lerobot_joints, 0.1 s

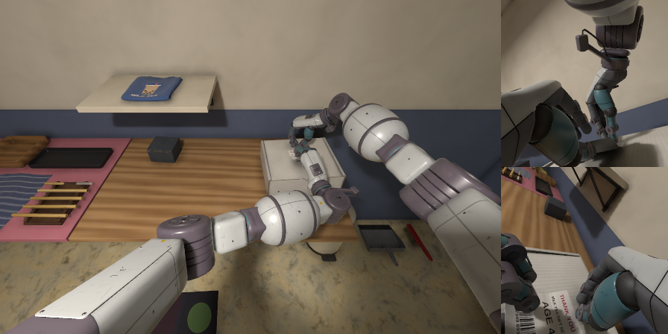R joints 81 24 -56 41 93 -58 -56, 950 -204 906, 6 10 -99, 57 81 12, 3, tips 22 47 153, 30 70 155, 6 70 155. L joints 68 -4 -85 63 -44 -88 114, 834 -207 927, 85 12 -52, -45 -34 -82, 16, tips 23 -39 154, 30 -76 155, 6 -75 155. Torso joints 524. Base. Head 0 43. Camera 164 0 1504, 73 0 -68, 0 -100 0
{"right_j1.pos": 80.7, "right_j2.pos": 24.5, "right_j3.pos": -55.9, "right_j4.pos": 41.1, "right_j5.pos": 93.3, "right_j6.pos": -57.6, "right_j7.pos": -55.8, "right_grip.pos": 2, "right_thumb_x.pos": 21.6, "right_thumb_y.pos": 47.0, "right_thumb_z.pos": 153.1, "right_index_x.pos": 29.7, "right_index_y.pos": 70.1, "right_index_z.pos": 154.8, "right_middle_x.pos": 5.7, "right_middle_y.pos": 69.8, "right_middle_z.pos": 154.5, "left_j1.pos": 67.5, "left_j2.pos": -4.4, "left_j3.pos": -84.8, "left_j4.pos": 63.2, "left_j5.pos": -43.6, "left_j6.pos": -88.0, "left_j7.pos": 113.8, "left_grip.pos": 13, "left_thumb_x.pos": 22.7, "left_thumb_y.pos": -38.9, "left_thumb_z.pos": 153.8, "left_index_x.pos": 29.6, "left_index_y.pos": -75.5, "left_index_z.pos": 155.0, "left_middle_x.pos": 6.0, "left_middle_y.pos": -75.1, "left_middle_z.pos": 154.6, "t1.pos": 524.1, "forward.pos": 0.0, "left.pos": 0.0, "turn_left.pos": 0.0, "pan.pos": 0.0, "tilt.pos": 43.1}

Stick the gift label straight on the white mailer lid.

{"right_j1.pos": 80.8, "right_j2.pos": 24.3, "right_j3.pos": -55.8, "right_j4.pos": 40.6, "right_j5.pos": 93.3, "right_j6.pos": -57.7, "right_j7.pos": -56.0, "right_grip.pos": 7, "right_thumb_x.pos": 23.4, "right_thumb_y.pos": 40.4, "right_thumb_z.pos": 154.9, "right_index_x.pos": 29.6, "right_index_y.pos": 69.4, "right_index_z.pos": 154.0, "right_middle_x.pos": 5.7, "right_middle_y.pos": 70.4, "right_middle_z.pos": 154.6, "left_j1.pos": 67.6, "left_j2.pos": -4.5, "left_j3.pos": -84.7, "left_j4.pos": 63.1, "left_j5.pos": -43.6, "left_j6.pos": -87.9, "left_j7.pos": 113.7, "left_grip.pos": 13, "left_thumb_x.pos": 21.0, "left_thumb_y.pos": -39.6, "left_thumb_z.pos": 153.5, "left_index_x.pos": 29.6, "left_index_y.pos": -75.5, "left_index_z.pos": 155.0, "left_middle_x.pos": 6.1, "left_middle_y.pos": -74.5, "left_middle_z.pos": 153.8, "t1.pos": 523.7, "forward.pos": 0.0, "left.pos": 0.0, "turn_left.pos": 0.0, "pan.pos": -0.2, "tilt.pos": 43.1}
